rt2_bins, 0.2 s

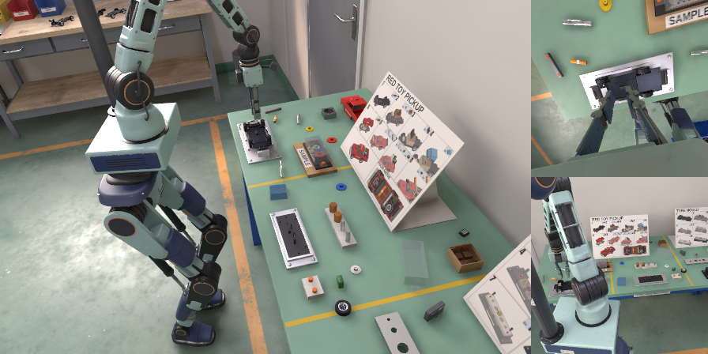R 352 246 110, 1 -1 -100, 24 -97 1, 26. Base. Camera 466 -1018 835, -6 77 -63, 100 1 -9

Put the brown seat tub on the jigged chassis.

0 128 128 128 128 128 128 207 137 108 131
